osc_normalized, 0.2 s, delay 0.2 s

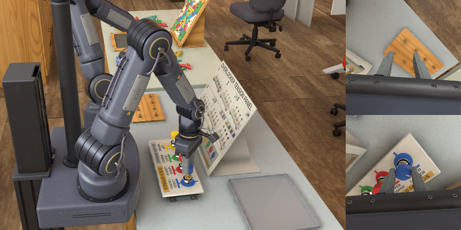R 335 -60 952, 0 0 -100, -56 -83 0, 31. L 201 420 1041, 0 0 -100, -66 76 0, 39. Base. Camera 118 -1280 1839, 12 87 -49, 99 -12 1

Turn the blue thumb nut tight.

[-0.004, -0.003, 0.000, 0.001, 0.001, -0.669, 0.62, -0.001, 0.002, -0.001, 0.000, 0.000, 0.000, 0.29, 0.000, 0.000, 0.000]
